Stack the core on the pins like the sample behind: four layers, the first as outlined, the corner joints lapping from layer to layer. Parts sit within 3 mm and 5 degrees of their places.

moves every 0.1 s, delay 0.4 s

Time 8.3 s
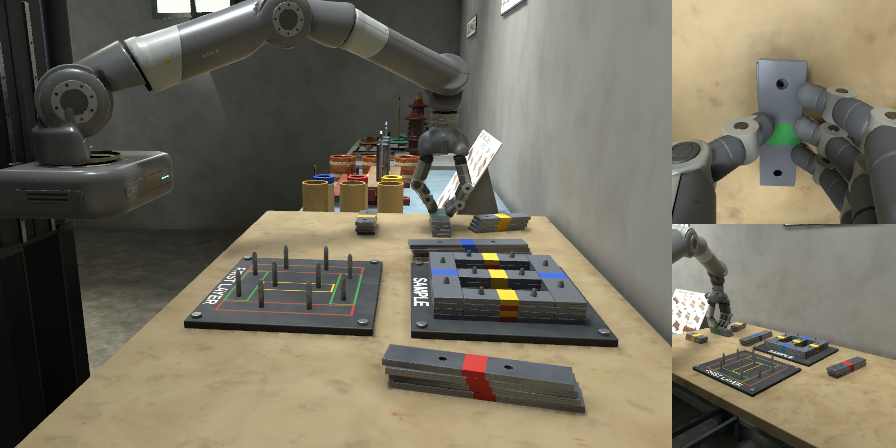C514 R559570582500600500599500486015t500480676i530518678m500518678r470518678e473472541

R483493466e490468475
R477496457
R474498450
R472498448
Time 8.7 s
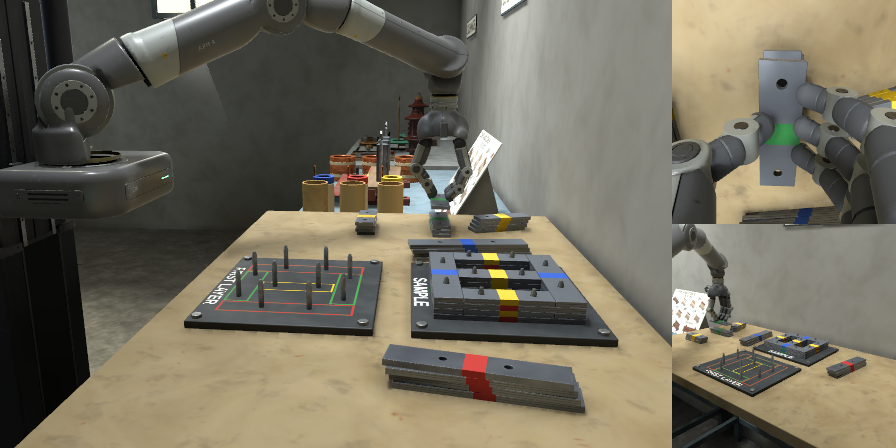C514 R557560578500600500599500486015t500480676i530518678m500518678r470518678e469462537

R472498447
R472498447
R472499447
R472499447
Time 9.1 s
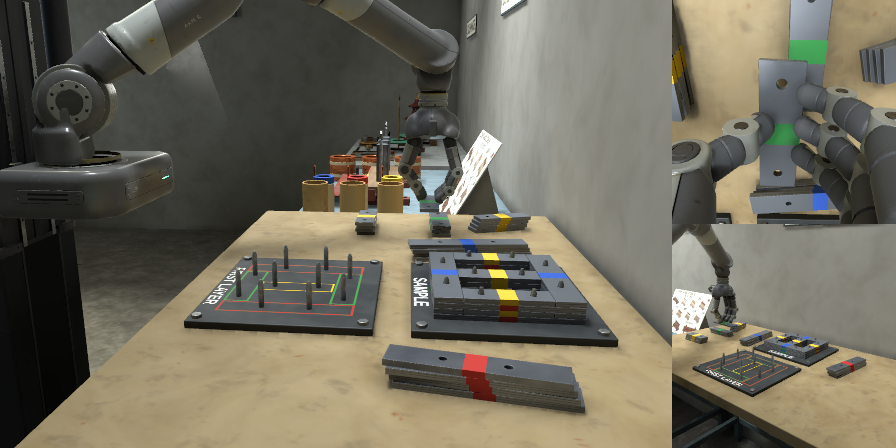C514 R547559558501600500599499486015t500480676i530518678m500518678r470518678e461446524

R472498447
R472498446
R472499446
R472499446
